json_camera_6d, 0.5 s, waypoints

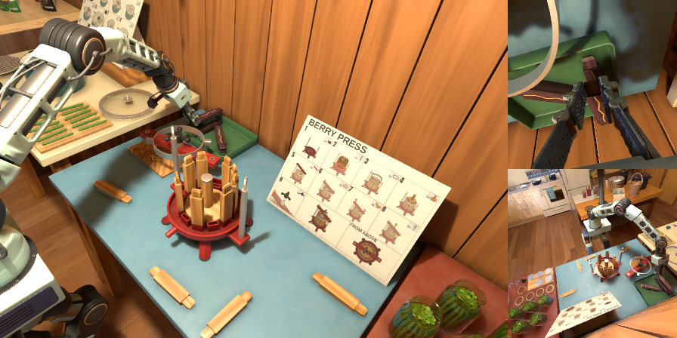R -227 -187 1244, 24 45 86, -74 -49 47, 22. Base. Camera 787, 7 -75 -66
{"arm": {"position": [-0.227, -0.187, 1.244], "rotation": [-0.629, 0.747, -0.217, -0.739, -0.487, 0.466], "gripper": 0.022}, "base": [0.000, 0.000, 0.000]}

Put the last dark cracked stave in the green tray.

{"arm": {"position": [-0.229, -0.173, 1.258], "rotation": [-0.627, 0.751, -0.207, -0.738, -0.487, 0.466], "gripper": 0.010}, "base": [0.000, 0.000, 0.000]}
